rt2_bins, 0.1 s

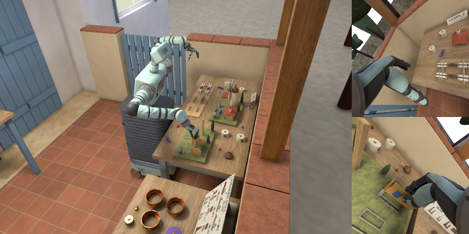R 508 -418 130, 0 1 -100, 100 -8 0, 2, tips 13 31 104, 21 45 106, 6 46 105. L 290 432 302, 0 0 -100, -71 -71 0, 81, tips 13 10 103, 18 -89 104, 3 -90 105. Base. Camera 797 -1606 1231, -26 75 -60, 95 30 -4

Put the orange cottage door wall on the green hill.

0 128 128 127 128 128 128 255 128 128 128 128 128 128 128 128 128 128 128 128 128 128 128 0 128 128 128 128 128 128 128 128 128 128 128 128
